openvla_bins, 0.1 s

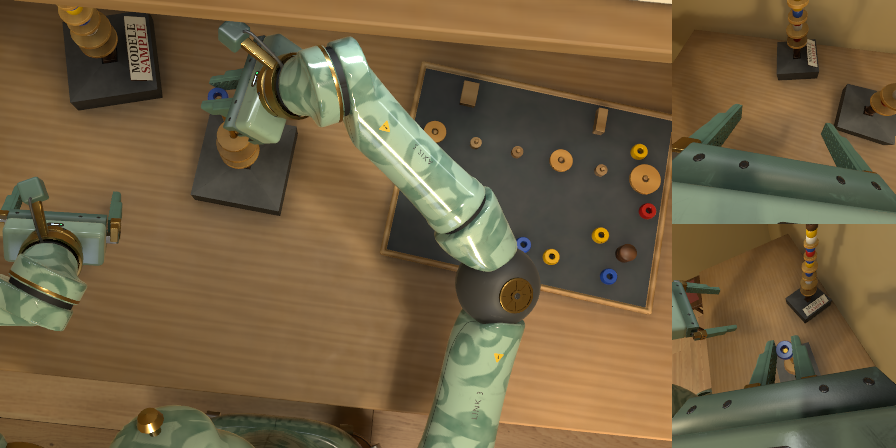R -142 -154 881, -68 -7 73, 29 -94 18, 21. L -350 -32 960, -17 -51 84, 97 6 24, 110. Base. Camera 1154, 0 -19 -98

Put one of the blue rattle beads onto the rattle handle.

128 129 134 128 128 128 41 128 128 128 128 128 128 255 128 128 128
